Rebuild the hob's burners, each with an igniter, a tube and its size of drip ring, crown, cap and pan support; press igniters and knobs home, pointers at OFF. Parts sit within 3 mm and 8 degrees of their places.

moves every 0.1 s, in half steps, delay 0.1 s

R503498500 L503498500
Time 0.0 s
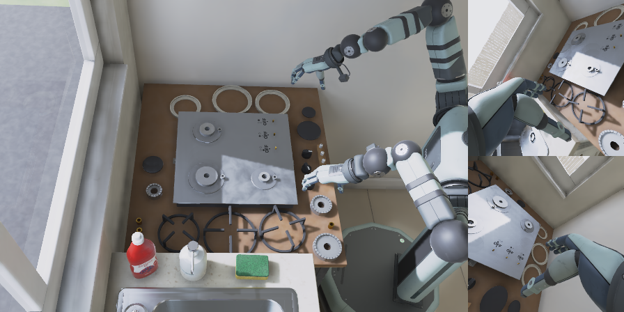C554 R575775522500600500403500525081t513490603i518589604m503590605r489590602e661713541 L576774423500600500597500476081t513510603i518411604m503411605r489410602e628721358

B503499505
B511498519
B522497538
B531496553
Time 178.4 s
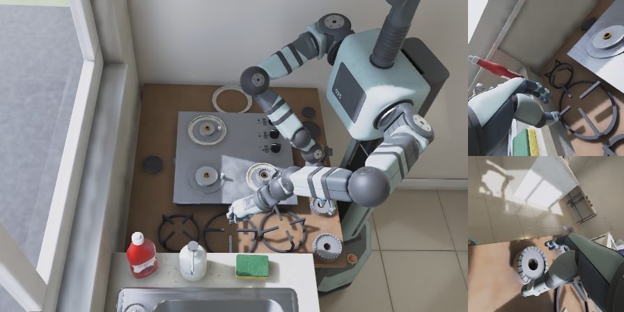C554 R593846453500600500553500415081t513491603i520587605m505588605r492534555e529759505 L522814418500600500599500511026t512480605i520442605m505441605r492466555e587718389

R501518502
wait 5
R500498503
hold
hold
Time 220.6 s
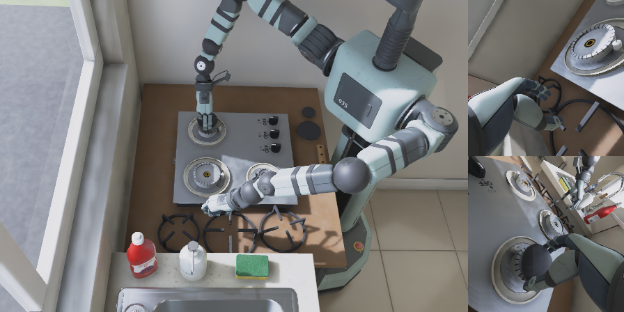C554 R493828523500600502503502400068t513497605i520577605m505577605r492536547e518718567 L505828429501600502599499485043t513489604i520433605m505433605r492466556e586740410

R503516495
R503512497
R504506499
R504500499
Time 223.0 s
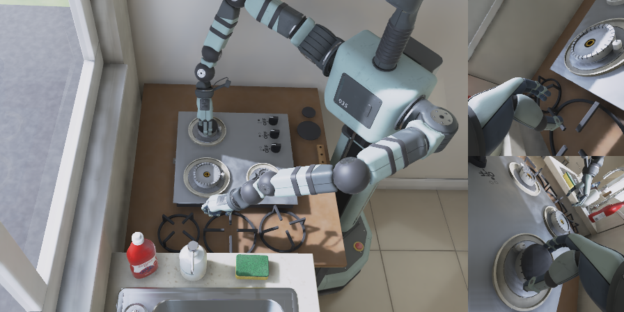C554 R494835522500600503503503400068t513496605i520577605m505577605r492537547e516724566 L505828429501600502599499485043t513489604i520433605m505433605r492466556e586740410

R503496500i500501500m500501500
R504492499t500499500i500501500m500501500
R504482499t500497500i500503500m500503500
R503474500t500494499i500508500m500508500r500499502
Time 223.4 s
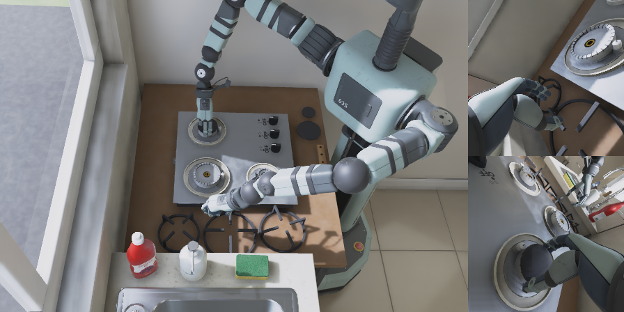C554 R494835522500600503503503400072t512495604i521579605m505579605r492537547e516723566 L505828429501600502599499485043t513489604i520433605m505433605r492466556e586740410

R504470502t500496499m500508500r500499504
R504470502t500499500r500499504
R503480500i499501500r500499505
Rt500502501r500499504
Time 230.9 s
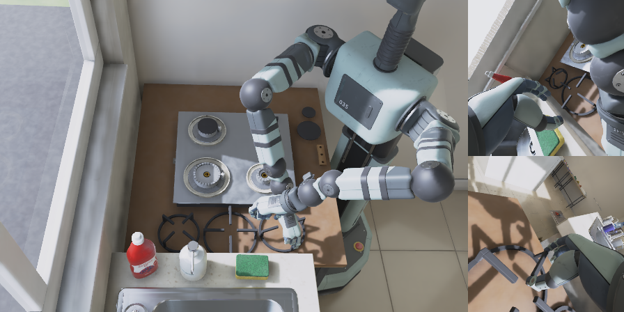C554 R562843416500600500535501406038t513505604i513574605m505537562r492534555e528739475 L538796411500600500599500485043t513489604i520433605m505433605r492466556e619710389

Rt501513500i501484499m500500498r500500499
Rt501522498i501475497m500500497r500500497
Rt501525497i502474496
Rt501526496i502474495m500500497
Rt502527496r500500498
Rm500500497r500500498
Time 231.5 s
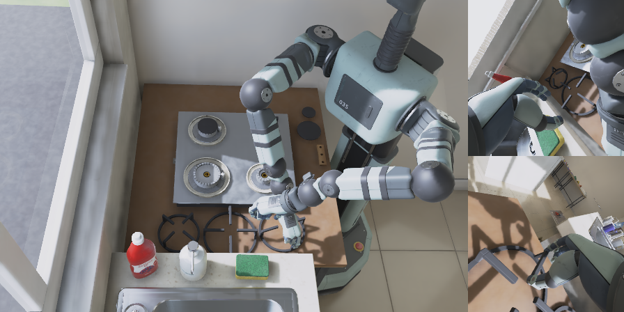C554 R562843416500600500535501406035t512506604i512570605m505537558r492534552e528739475 L538796411500600500599500485043t513489604i520433605m505433605r492466556e619710389

Rt502526496r500500498
hold
R501496502m500500498r500500498
R501484502
R501466502
R500444503t501526496m500501498r500501498
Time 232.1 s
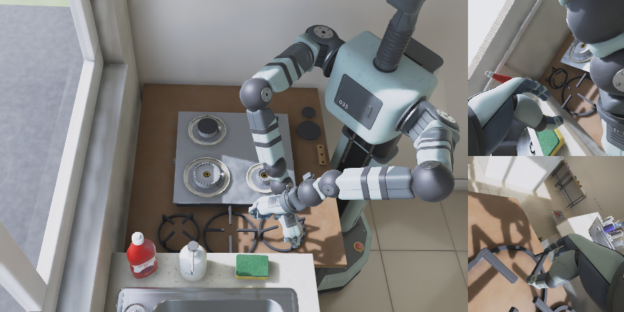C554 R562842416500600501535501406035t513506605i512570605m505537555r492534549e528739475 L538796411500600500599500485043t513489604i520433605m505433605r492466556e619710389

R498426507
R488408520500502500500
R474402538500506500500e476422549
R451430566501508502500t501524496i503476495r499501500
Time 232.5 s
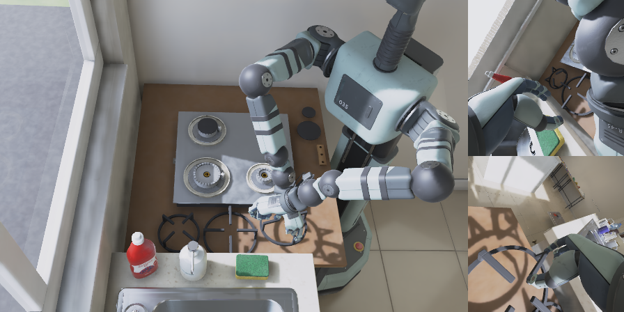C554 R561828418500600500534500406032t513509605i512568605m505538553r492535547e526726479 L538796411500600500599500485043t513489604i520433605m505433605r492466556e619710389

R432472592503508500500t501513496i502485496
R425492598502508499500t501510497i501490497
R452498564t499489504i498512505m500499509r500498508
R485500523500502500500t499491504i498510505
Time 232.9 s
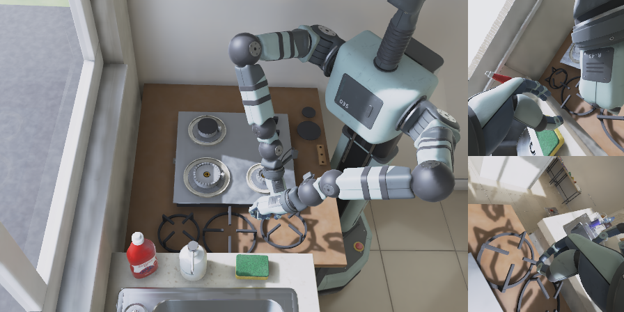C554 R548818434500600500528500404000t514534600i515542600m505538553r491536547e517716496 L538796411500600500599500485043t513489604i520433605m505433605r492466556e619710389

Rt499495503i498507504
R506498498t499502501
Rt500505500i500496500m500500501
Rt500505500i501496500
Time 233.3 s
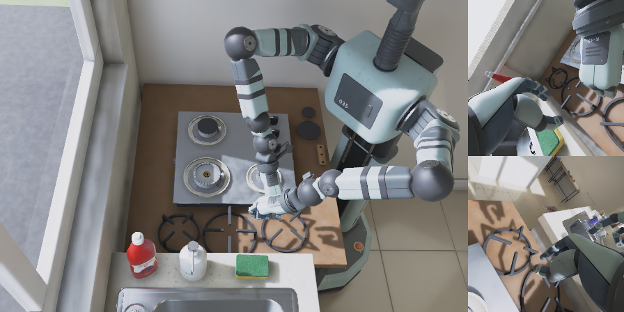C554 R546818437500600500528500404005t513527604i513551605m505537562r491533555e515715498 L538796411500600500599500485043t513489604i520433605m505433605r492466556e619710389

Rt500504500i500496500
Rt500504500i501496500
Rt500504500i500496500
Rt500501500i500498500
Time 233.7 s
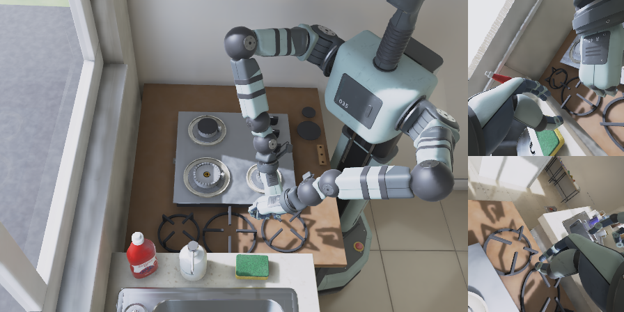C554 R546818437500600500528500404000t513532604i513547605m505537562r491534555e515715498 L538796411500600500599500485043t513489604i520433605m505433605r492466556e619710389

Rt500494500i499506500
Rt500490500i499509500
Rt500487500i499513500
Rt500487500i500512500
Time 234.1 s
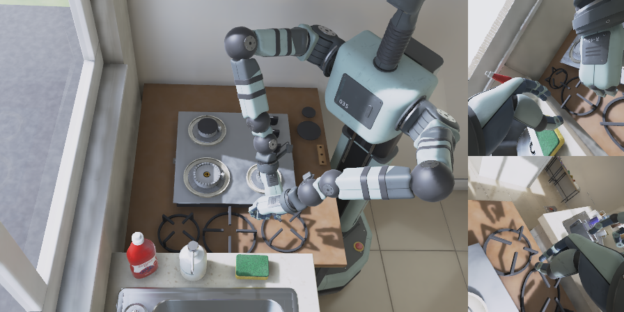C554 R546818437500600500528500404001t513529604i513549605m505537562r491534555e515715498 L538796411500600500599500485043t513489604i520433605m505433605r492466556e619710389

Rt500487500i500513500
Rt500488500i500513500
Rt500488500i500513500
Rt500488500i500512500
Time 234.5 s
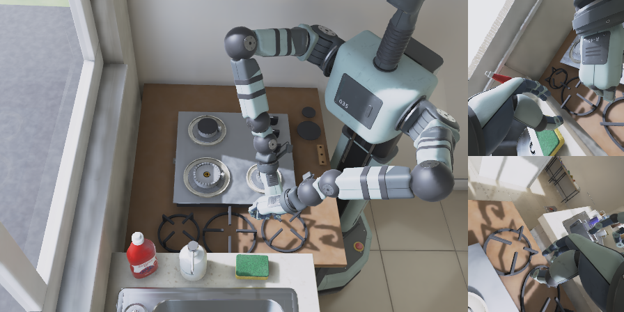C554 R546818437500600500528500404024t513514604i513565605m505537562r491534555e515715498 L538796411500600500599500485043t513489604i520433605m505433605r492466556e619710389

Rt500488500i500511500
Rt501490501i500511500
R507504496500496500500t500501500i500499500 L509498492
R522512486500490500500t500500499i500499500 L526498472
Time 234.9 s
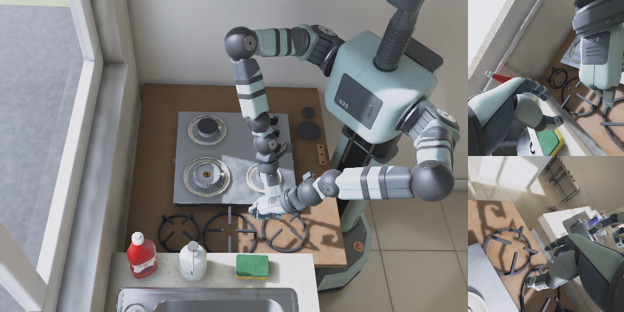C554 R546818437500600500528500404045t513500605i513579606m505537562r491534555e515715498 L538796411500600500599500485043t513489604i520433605m505433605r492466556e619710389

R543524471500478500500t500498499i500501499 L548500449
R562536455498458501500t500494499 L567500427
R572544446498444501500t500495500i500504500 L568498426
R575546446499442498500 L554498441
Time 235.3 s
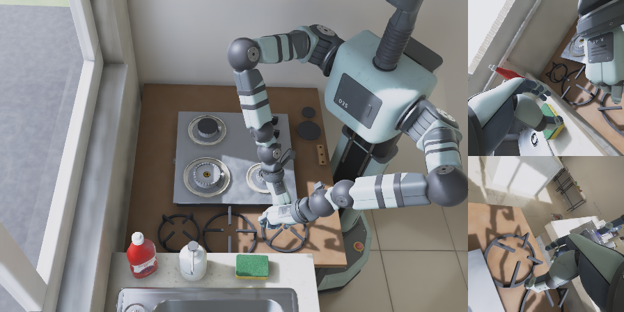C554 R554824431500600500544500410048t513499604i513580605m505537562r491534555e519720490 L547796401500600500599500485043t513489604i520433605m505433605r492466556e630710385

R565542456499452498500 L533498464
R542536472497472500500 L514500488
R524528485497486500500
R510518497
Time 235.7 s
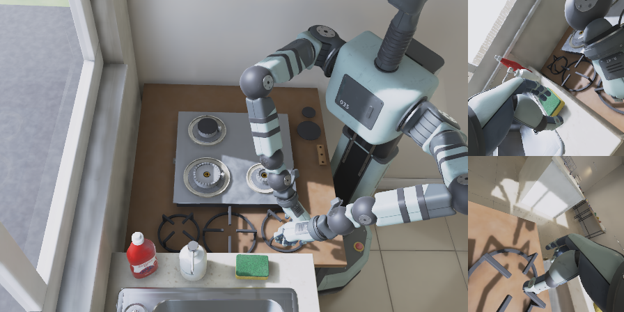C554 R567833421500600500572500430051t513496604i513582606m505537562r491534555e527730476 L555797392500600500599500485043t513489604i520433605m505433605r492466556e639711383

R501510502500500500500
R500506503
R500504503 L501498502
hold
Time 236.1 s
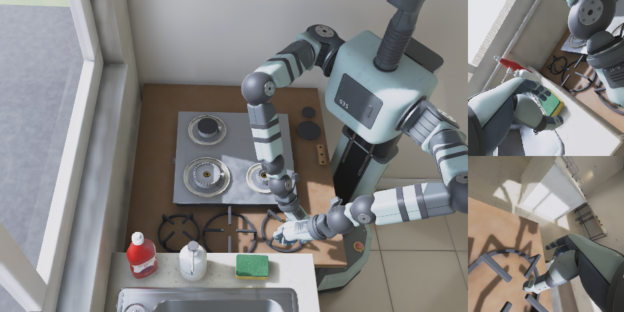C554 R568836420500600500573500432051t513496604i513582606m505537562r491534555e528733475 L555797392500600500599500485043t513489604i520433605m505433605r492466556e639711383

hold
R500498503
hold
R500500500
R500508497
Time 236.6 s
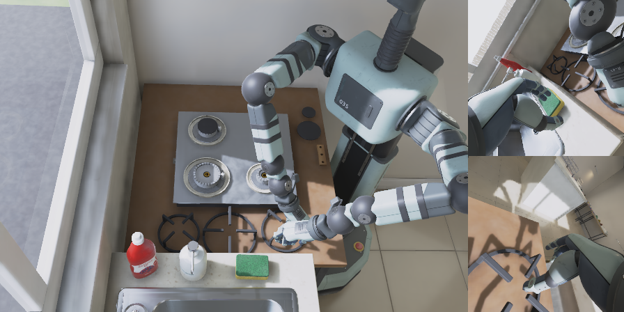C554 R568836420500600500573500432051t513496604i513582606m505537562r491534555e528733475 L555796392500600500599500485043t513489604i520433605m505433605r492466556e639711383

R500516497501502502500
R502522499
R501524502
R500522503
